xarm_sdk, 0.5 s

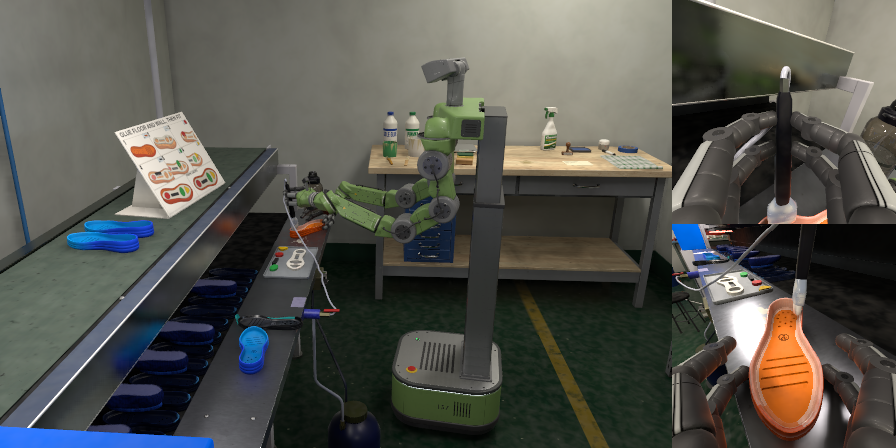R 611 -77 31, 36 86 -35, 92 -39 0, 103, tips 18 -57 146, 18 62 147, -18 48 147, -18 -47 147. L 690 24 182, 84 -54 -7, -53 -84 11, 9, tips 18 12 145, 18 -13 145, -18 -14 146, -18 13 145. Base. Camera -47 2258 869, 22 -92 -33, -97 -23 -1
right.set_servo_cartesian([611.5, -77.0, 31.1, 179.9, -69.8, 67.2])
right.set_gripper_position(696)
right.move_thumb(18.4, -57.1, 146.3)
right.move_index(18.4, 62.2, 146.7)
right.move_middle(-18.4, 48.5, 146.7)
right.move_ring(-18.4, -46.7, 146.8)
left.set_servo_cartesian([689.8, 24.5, 181.9, 123.5, -82.3, 24.2])
left.set_gripper_position(62)
left.move_thumb(18.4, 12.1, 145.2)
left.move_index(18.4, -13.2, 145.5)
left.move_middle(-18.4, -14.0, 145.7)
left.move_ring(-18.4, 13.4, 145.5)
base.move(0.0, 0.0, 0.0)

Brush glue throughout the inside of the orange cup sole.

right.set_servo_cartesian([611.6, -76.7, 31.0, 179.9, -69.7, 67.4])
right.set_gripper_position(697)
right.move_index(18.4, 61.5, 146.6)
right.move_middle(-18.4, 46.1, 146.9)
right.move_ring(-18.4, -45.1, 146.8)
left.set_servo_cartesian([674.8, 30.2, 207.6, 117.7, -79.8, 33.0])
left.set_gripper_position(0)
left.move_thumb(18.4, -10.0, 133.3)
left.move_index(18.4, 21.4, 125.1)
left.move_middle(-18.4, 18.8, 126.9)
left.move_ring(-18.4, -18.7, 126.8)
base.move(0.0, -0.1, 0.0)
